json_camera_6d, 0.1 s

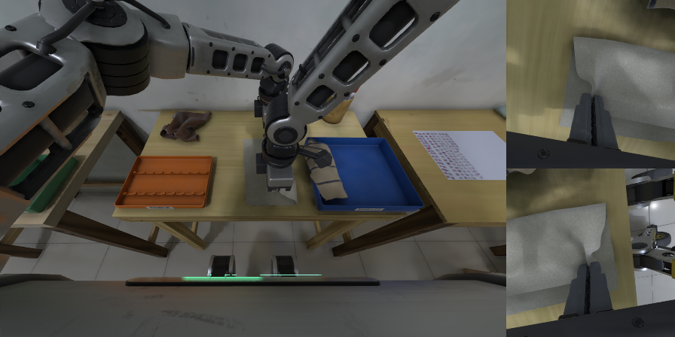R 51 42 436, 0 56 83, 3 83 -56, 2. L 48 -111 539, 0 56 83, 3 83 -56, 2. Base. Head 0 56. Camera 445, 0 -56 -83
{"right": {"position": [0.051, 0.042, 0.436], "rotation": [1.000, -0.027, 0.012, 0.029, 0.830, -0.557], "gripper": 0.002}, "left": {"position": [0.048, -0.111, 0.539], "rotation": [1.000, -0.023, 0.020, 0.031, 0.830, -0.557], "gripper": 0.002}, "base": [0.000, 0.000, 0.000], "head": [-0.001, 0.980]}

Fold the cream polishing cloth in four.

{"right": {"position": [0.034, 0.048, 0.442], "rotation": [0.999, -0.029, 0.024, 0.038, 0.830, -0.556], "gripper": 0.000}, "left": {"position": [0.029, -0.105, 0.545], "rotation": [0.999, -0.031, 0.025, 0.039, 0.829, -0.557], "gripper": 0.000}, "base": [0.000, 0.000, 0.000], "head": [-0.003, 0.978]}
